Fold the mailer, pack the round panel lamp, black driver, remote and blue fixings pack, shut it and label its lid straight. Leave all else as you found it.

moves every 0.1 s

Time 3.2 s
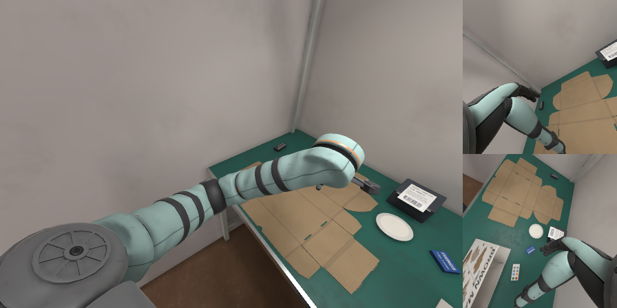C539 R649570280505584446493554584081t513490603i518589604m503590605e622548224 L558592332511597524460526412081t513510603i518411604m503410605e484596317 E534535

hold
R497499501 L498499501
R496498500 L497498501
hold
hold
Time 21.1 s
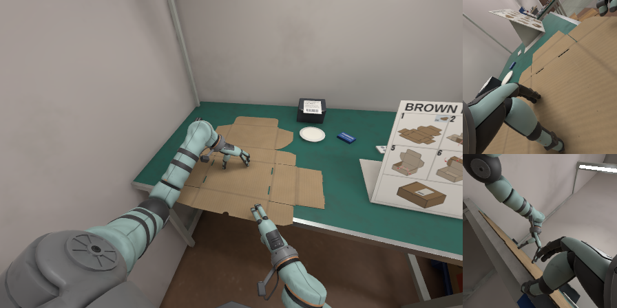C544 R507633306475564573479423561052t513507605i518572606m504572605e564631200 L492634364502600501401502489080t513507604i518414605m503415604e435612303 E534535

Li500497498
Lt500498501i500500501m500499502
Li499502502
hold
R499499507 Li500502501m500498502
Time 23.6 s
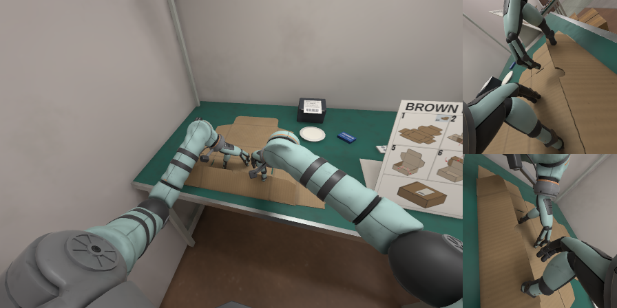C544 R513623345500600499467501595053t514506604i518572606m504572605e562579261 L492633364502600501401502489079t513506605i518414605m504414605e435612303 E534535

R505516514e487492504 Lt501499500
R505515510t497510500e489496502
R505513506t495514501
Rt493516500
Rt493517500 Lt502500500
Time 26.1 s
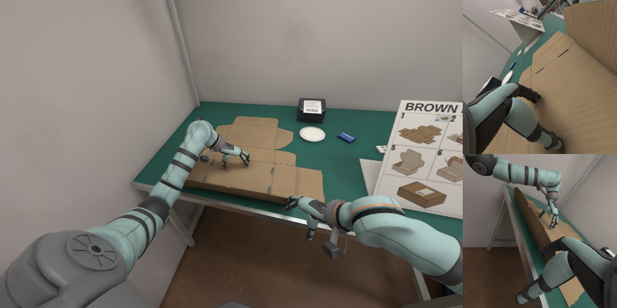C544 R533624299479598498459493591079t513493604i518584606m504585605e607589229 L492633364502600501401502489079t513506604i518414605m503415605e435612303 E534535

hold
hold
R504494520499502500500t500505500i500498500m500495500
R508489539498504501500i500498500
R504489540497506502500t500505500i500499499m500495500
R496491533496509502500t500504500i500502499m500495500
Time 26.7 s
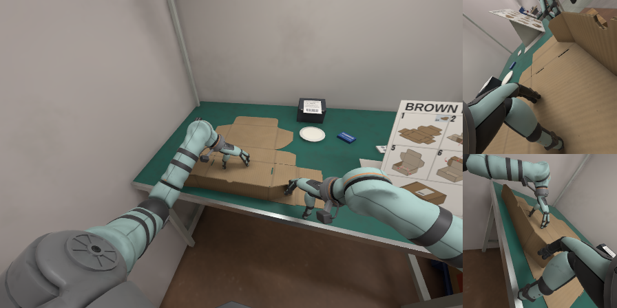C544 R535620313477597496466496594067t513499605i517579607m504578606e603585237 L492633363502600501401502489079t513506604i518414605m504415605e435612303 E534535

R488493529497511501500t500505500i500503498m500495500
R482494527497513501500i500505498m500495500
R478495523497516501500t500504500i500508498m500495500
R474496518497518501500t500504500m500495500 Lm500497501
R471497513498518500500t500504500m500495500
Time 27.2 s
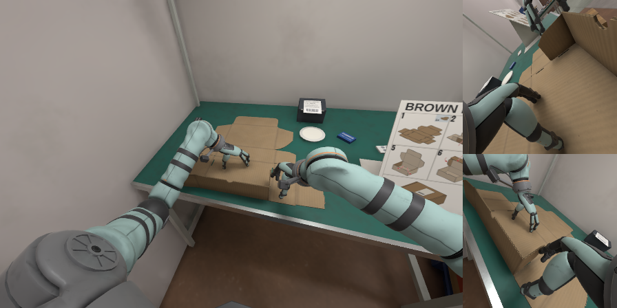C544 R523618326473596495493503600060t513505605i517585606m504570606e589581250 L492633363502600501401502489079t513506604i518414605m504415605e435612302 E534535

R471498508498518500500t500504500i501504499m500495500 Lt500496500
R473499504498517500500t500504500m500495500
R475501502498514500500t500504500m500494500 L501502499
R479508503498509500500t500504500m500494500 L501483499
R485513504t500504500m500494500 L501461499m500498501
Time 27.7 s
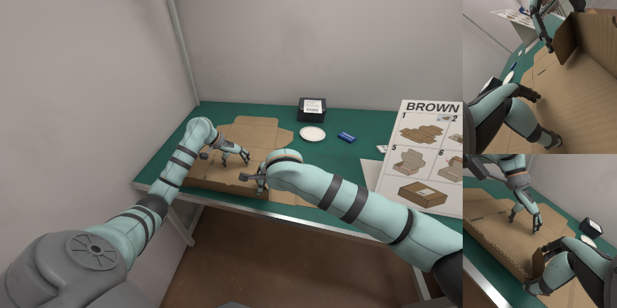C544 R510620328473596497518508598052t513510605i518587605m504561606e575580256 L492628363501600500401501489076t513502604i518414605m503412606e434610303 E534535

R492508501501501500500t500506499i500496501m500498499 L497448496499499501500t499503501m500501500e491477518
R497501496t501523495i499484503m500494497 L491447492499498500500t499504500m500503499e486478514
R499498494t503536489i499473503m500489496 L477459485498495499500t500504500e474484503
R500499495t504535486i499473501m500487495 L464474478496492498500e463492489
R499499496t503524489i500480498m500486495 L457488475496490497500e459500477
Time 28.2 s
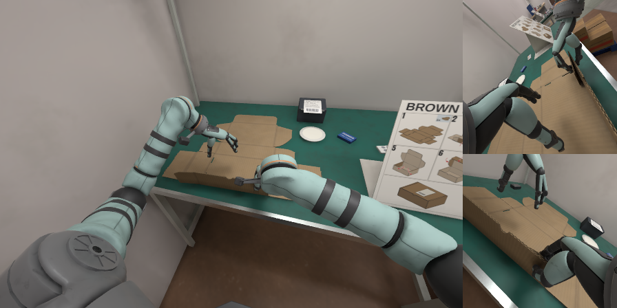C544 R508622327473596499518506598006t514538598i517559608m503554603e573582256 L480608356503600498402502480080t513507604i518414605m503415605e421602305 E534535

R499499496t503523489i500476488m501475492 L454497473496490497500e459504469
R500499496i500481489m502472490 L454500472495490497500e462505465
R501498495t502523488i500484491m502473489 L454499472495489497500e465503463
R500498495t502527484i501488494m502474486 L454500472495489497500e468503460
R500499495t503529483i501490496 L453500472495490497500e472502459
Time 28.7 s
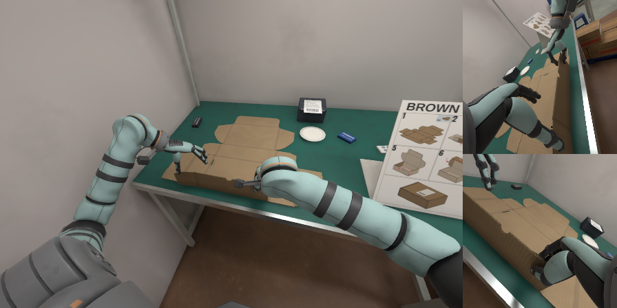C544 R508622326473596499518506598002t515535602i517551603m503548606e574582256 L455608341510599492409506460080t513507604i518414605m503415605e401604285 E534535

R500499496t503530482i500491496 L453500472495490497500e475500458
R500498497 L454502473495489498500e479500457
R500498497t502528483i500491497 L458509475496490498500e488504459
Rt501527484i501491497m502475484 L464517479496492498500e496509463
Rt501526485i501492497 L479528487e508515474
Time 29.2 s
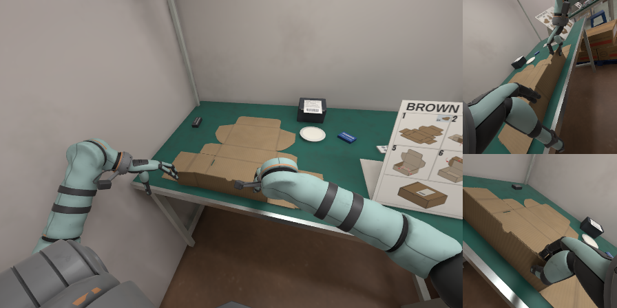C544 R508622325473596499518506598002t515536602i517552603m503548607e575582256 L434614329517598487417508444080t513507604i518414605m503415605e392607262 E534535

Rt500525486 L493535495e516520485
Rt500524486i500493497 L499524498
Rt500524487i500494498 L500507499500499501500
Ri500495498
L500498498
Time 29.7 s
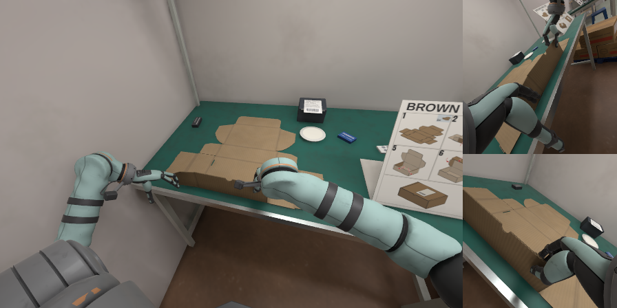C544 R508622325473596499518506598002t515535602i518553603m503548607e575582256 L433623328517598487418507444080t513507604i518414605m503415605e397612257 E534535

Rt499523488i500496499
hold
R500499498
Rm502475483
Rt499522488i500497499
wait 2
R501501498 L504495520499501500500t500495500i500505500m500505500
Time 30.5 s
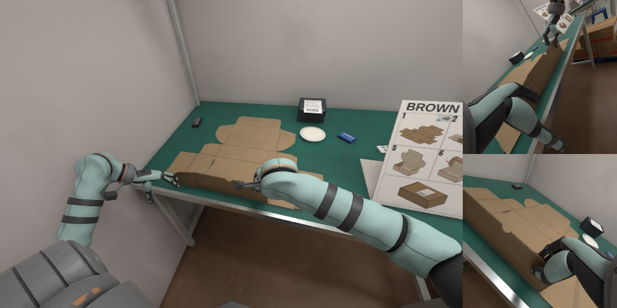C544 R508622325473596499518506598002t514535602i518553604m503548607e575583256 L433623329517598487418507444079t513507604i518415605m503415605e397612257 E534535

R501503498 L509491539498501500500e503491545
Rt498522488m502474481 L515491537497497501500t500495500i500504500m500505500e508493541
R500501499 L521493526497492501500t500496500i500504500m500505500e510498529
L526494517497489501500t500495500i500504500m500505500e511502519
Rt498523487i500495498m502473480 L530494511497486501500i500504500m500505500e511503515
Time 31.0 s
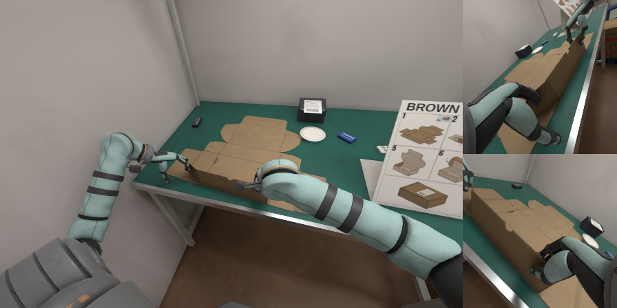C544 R508623325473596499518506598002t515536602i518553604m503547606e575583255 L443620345518597482425501434061t513498605i518423606m503426605e400609275 E534535

Rt499525486i500494498 L533494505497484501500t500496500i500504500m500505500e511505509
Rm502472479 L533496499497483501500t500496500i500504500m500505500e510507505
Rt499526485 L531497494498482501500t500496500i500503500m500505500e509507502
L530497490498482501500t500496500i501504500m500505500e507506500
Ri500496499 L528498487498484501500t500496500i502505500m500505500e506504500
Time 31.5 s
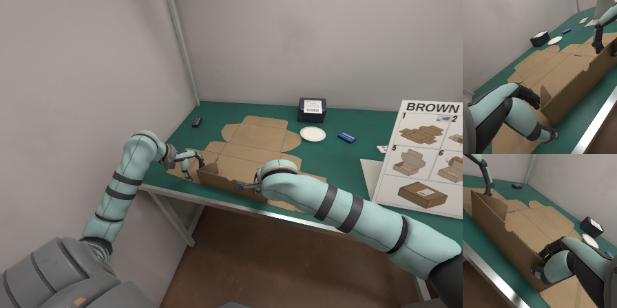C544 R508623325473596499518506598002t515535602i518552603m503547606e575583256 L460619344521596483451495413048t513493605i517432606m504434605e404612278 E534535

L524499486498487501500t500496500m500505500e505503500
Rt498526485i500497500m502473480 L519505489498492501500t500495500i501499500m500505500e507506500
L515509493499497500500t500495500m500505500
L508506496500499500500t500495500m500505500
Rt497524486i500497499 L502501496t500495500m500499500
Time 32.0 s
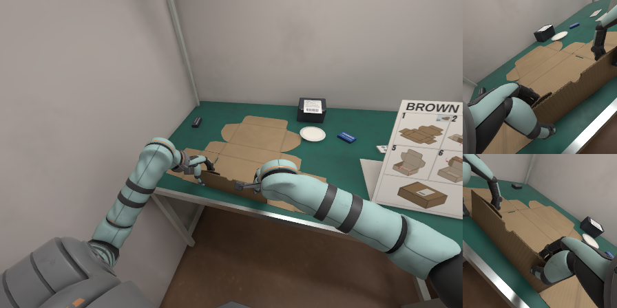C544 R508622325473596499518506598002t514535602i518553604m503547606e574583255 L468622340521596484461493408038t513486605i518432606m503440605e407614277 E534535

L499498496t500495500m500499500
Rt497523487i500499500m502474481 L499498496t500495500
L499498496t500495500
L499498496t500496500
L499498496t499496500
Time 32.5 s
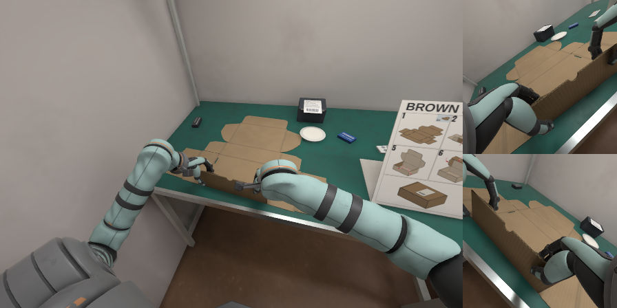C544 R508622325473596499518506598003t514535602i517553604m503547606e574583256 L467622338522596484461493408032t513479605i518432606m503437606e406614276 E534535

L499498496t499496500
L498499496t500496500
L498499496t500496500
L499498496t500496500m500502500
L499498496t500496500m500502499
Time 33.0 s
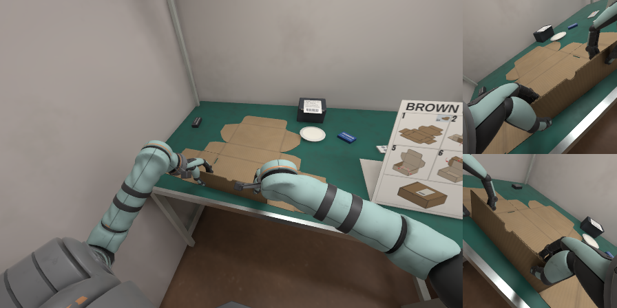C544 R508622325473596499518506598003t514535602i517553604m503547606e574583256 L467621337522596484461493408028t513473605i518431606m503435606e406614275 E534535

Lt500496500
Lt500496500m500502499
L500499499t500497499i500503500m500503499
Lt502485494i499512499m500508498
Lt504473485i499522495m500513496
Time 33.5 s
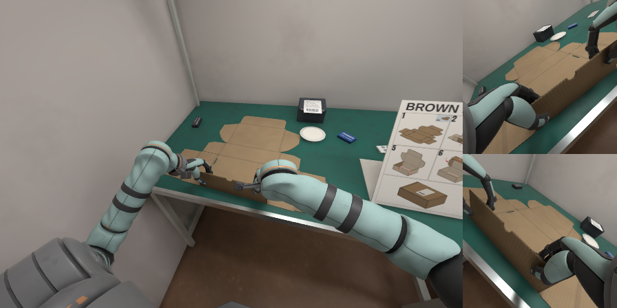C544 R507622325473596499518506598003t514535602i517553604m503547606e574583256 L467621337522596484461493408013t514462602i518436605m503438605e405614275 E534535

Rt496523488 Lt505469479i499526492m500515495
Lt502482488i500519494m500509497
Lt503480486i500521493m501509497
Lt503478485i499524492m501512497
L500496498t503477484i499524491
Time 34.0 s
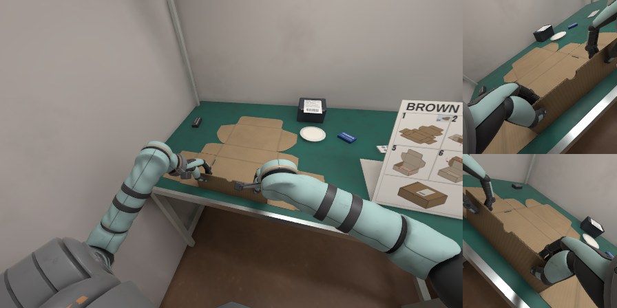C544 R508622325473596499518506598003t513535602i517553604m503547606e574583255 L467622337522596484461493408003t515456599i517440605m504442604e405614274 E534535

L500497499t503476483m500513496
L500498499
Lt503474482i499524491
L500497499
hold
L500498499
L500499499
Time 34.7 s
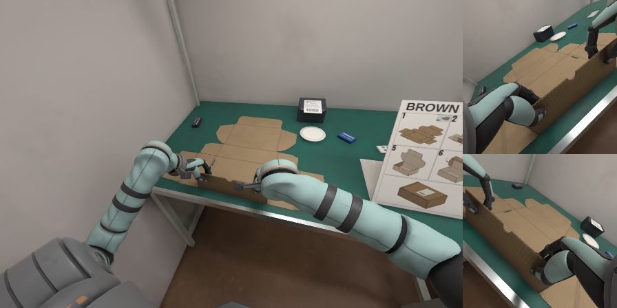C544 R508622325473596499518506598003t513535602i517553604m503547606e574583255 L467621337522596484461493408002t515456600i516440605m503443605e405614274 E534535

hold
hold
R502497494 L502497495
R505494491499500500500 L504496490500499500500
R508495487499499500500 L507497486e502503496
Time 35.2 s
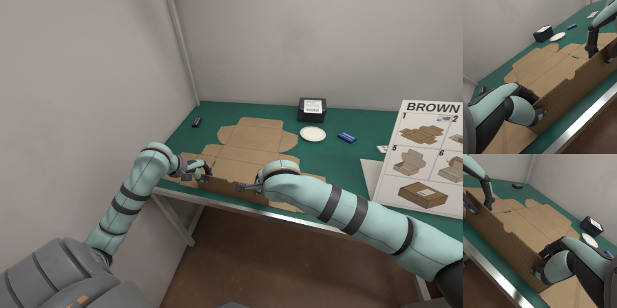C544 R509621322473596498517507598003t513535602i517553604m503547606e576583255 L468621334522596484461493408002t515456600i516440605m503443605e405614274 E534535

R510497485500499500500 L508498483500498500500e503504494
R508499487500499500500 L507499485e502503495
R506500490 L505500489499499500500
L503500493
R501499498
